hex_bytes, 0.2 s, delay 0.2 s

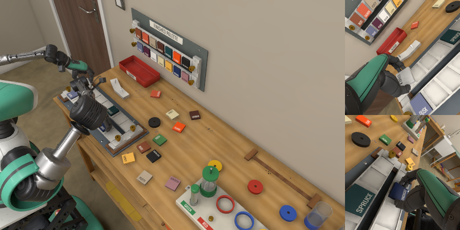R -325 988 859, 0 100 0, 68 0 -73, 42, tips 16 19 124, 24 75 125, 7 75 125, -10 42 57, -22 41 51. L -455 931 1103, 0 100 0, -89 0 -46, 42, tips 15 -18 124, 24 -75 125, 6 -75 125, -10 -43 56, -22 -42 51. Base. Camera 1042, -1 73 68, 100 1 0

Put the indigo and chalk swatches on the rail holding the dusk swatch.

8077FB7D9800800800B8780084A7E37FF7D27E97F77DF7EB800800800800800800800800800800800800B94800800800800800800800800800800800800800800800800800800
